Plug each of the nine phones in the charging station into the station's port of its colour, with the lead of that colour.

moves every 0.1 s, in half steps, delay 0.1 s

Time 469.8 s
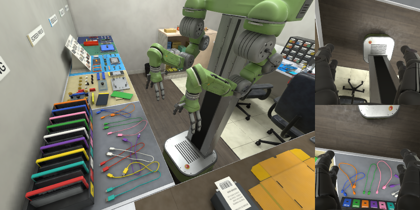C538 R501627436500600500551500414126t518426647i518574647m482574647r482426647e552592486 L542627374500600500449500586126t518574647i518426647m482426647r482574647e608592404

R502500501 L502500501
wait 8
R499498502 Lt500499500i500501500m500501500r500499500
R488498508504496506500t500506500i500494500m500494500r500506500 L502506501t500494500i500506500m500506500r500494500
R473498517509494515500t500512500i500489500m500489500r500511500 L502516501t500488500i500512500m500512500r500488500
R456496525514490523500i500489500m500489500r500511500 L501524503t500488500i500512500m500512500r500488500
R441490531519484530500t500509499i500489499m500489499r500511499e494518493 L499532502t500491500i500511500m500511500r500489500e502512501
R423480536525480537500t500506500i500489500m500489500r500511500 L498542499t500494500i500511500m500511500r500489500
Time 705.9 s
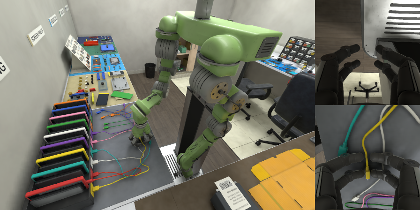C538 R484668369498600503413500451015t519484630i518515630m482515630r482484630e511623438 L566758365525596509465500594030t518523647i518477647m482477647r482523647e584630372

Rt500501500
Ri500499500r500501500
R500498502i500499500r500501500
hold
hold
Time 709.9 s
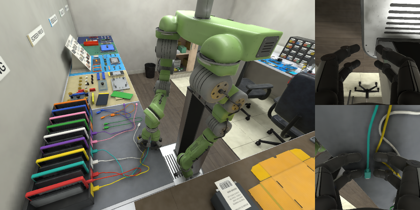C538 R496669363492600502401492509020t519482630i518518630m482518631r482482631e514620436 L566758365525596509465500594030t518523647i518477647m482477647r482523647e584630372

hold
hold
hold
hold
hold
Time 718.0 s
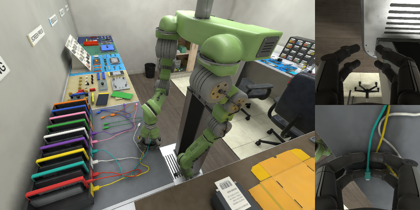C538 R496668363497600490400498509006t519489631i518511631m482512631r482488631e514622442 L566758365525596509465500594030t518523647i518477647m482477647r482523647e584630372

hold
hold
Ri500499500m500491496r500509496
Rt500505500i500495500m500497499r500503499
Rm500499500r500501500
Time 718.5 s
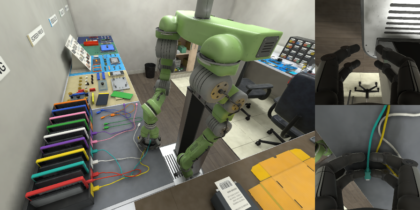C538 R496668363497599490400498509006t519489631i518511631m482512631r482488631e514622443 L566758365525596509465500594030t518523647i518477647m482477647r482523647e584630372

Ri500495500
Rt500504499i500494499
Rt500505499
Rt500500499i500498498m500498499r500502499
Rt500508494i500487491m500487493r500513493
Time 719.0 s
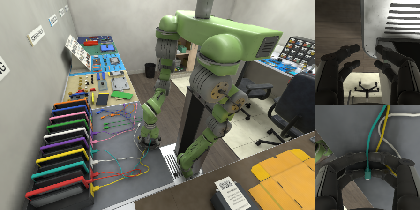C538 R496668363497599490400498509000t519492632i518508632m482513631r482487631e514622443 L566758365525596509465500594030t518523647i518477647m482477647r482523647e584630372

Rt500514488i500477482m500477484r500523484
Rt500518486i500472477m500472479r500528479
hold
Ri500475481
Rt499515490m500474481r500526481
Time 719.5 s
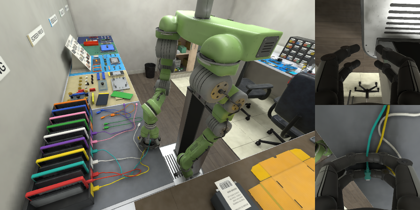C538 R496668363497599490400498509000t519496628i518504629m482511630r482489630e514622443 L566758365525596509465500594030t518523647i518477647m482477647r482523647e584630372

hold
hold
R500498502
R500488502t501515489e499500498
R500474500e499496496
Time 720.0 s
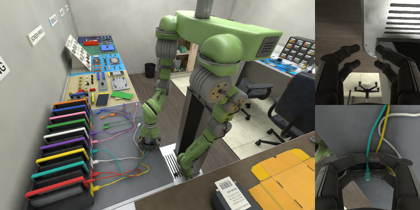C538 R496668363497599490400498509000t518495629i518505629m482511630r482489630e514622443 L566758365525596509465500594030t518523647i518477647m482477647r482523647e584630372

R496456499499496504500e498486489
R490440498500488508500e497482487
R479436493501474521500e498486483
R467440490500462533500
R460442488496454540500
